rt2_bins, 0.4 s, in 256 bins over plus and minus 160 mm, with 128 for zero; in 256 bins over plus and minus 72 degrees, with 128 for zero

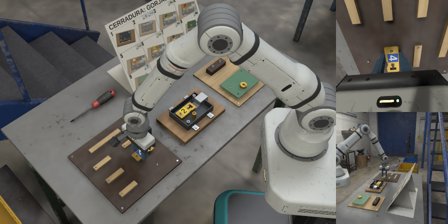R 574 31 25, 0 0 -100, 77 -64 0, 33. Base. Camera 415 720 1124, 6 -62 -78, -100 -9 0

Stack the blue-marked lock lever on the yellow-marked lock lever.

0 118 115 159 128 128 128 254 128 128 128
